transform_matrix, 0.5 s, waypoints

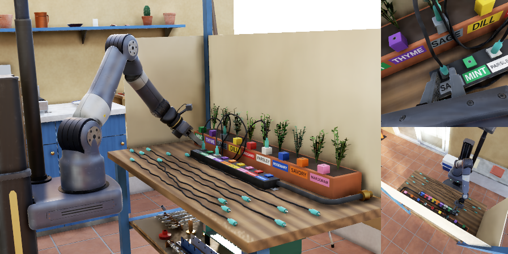R 613 241 70, 70 -13 -70, -15 -99 3, 20. Base. Camera -290 -1505 505, 44 88 -19, 89 -45 -4
matrix: 0.698 -0.152 0.700 0.613 -0.086 -0.988 -0.129 0.241 0.711 0.030 -0.702 0.070; gripper: 0.020
base: 0.000 0.000 0.000

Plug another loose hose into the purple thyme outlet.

matrix: 0.737 -0.040 0.674 0.562 0.168 -0.956 -0.240 0.203 0.654 0.290 -0.698 0.150
